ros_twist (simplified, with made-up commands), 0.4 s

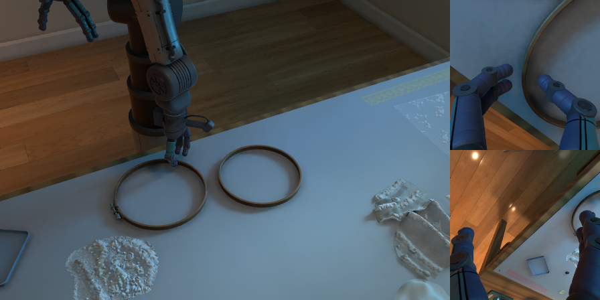R 258 -16 222, 0 0 -100, 0 100 0, 83, tips 0 -50 96, 8 49 97, -8 49 97. L 297 194 22, 2 0 -100, 100 0 2, 21, tips 0 16 96, 8 -15 97, -8 -16 97. Camera 880 485 625, -70 -24 -67, -33 95 0

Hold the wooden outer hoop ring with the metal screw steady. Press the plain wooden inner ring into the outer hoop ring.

right_twist: {linear: {x: 0.000, y: 0.000, z: 0.000}, angular: {x: 0.00, y: 0.00, z: 0.00}}
right_gripper: {position: 0.083}
right_thumb: {thumb_x: 0.000, thumb_y: 0.000, thumb_z: 0.000}
right_index: {index_x: 0.000, index_y: 0.000, index_z: 0.000}
right_middle: {middle_x: 0.000, middle_y: 0.000, middle_z: 0.000}
left_twist: {linear: {x: -0.001, y: 0.000, z: 0.033}, angular: {x: 0.00, y: 0.00, z: 0.00}}
left_gripper: {position: 0.021}
left_thumb: {thumb_x: 0.000, thumb_y: 0.000, thumb_z: 0.000}
left_index: {index_x: 0.000, index_y: 0.000, index_z: 0.000}
left_middle: {middle_x: 0.000, middle_y: 0.000, middle_z: 0.000}
